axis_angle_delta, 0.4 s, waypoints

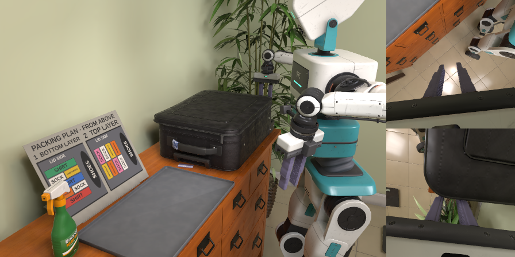R 143 -589 146, 2 4 -100, 89 -45 0, 32. L 247 350 189, 7 -20 -98, -85 -53 5, 32. Base. Camera 513 1252 687, 1 -94 -35, -100 -1 0

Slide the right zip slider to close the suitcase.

right position: 0.0 -0.5 2.5; rotation: -0.56 -0.17 0.81 0.3
left position: -0.1 0.0 0.0; rotation: -0.75 -0.58 0.32 0.3
base: 0.0 0.0 0.0
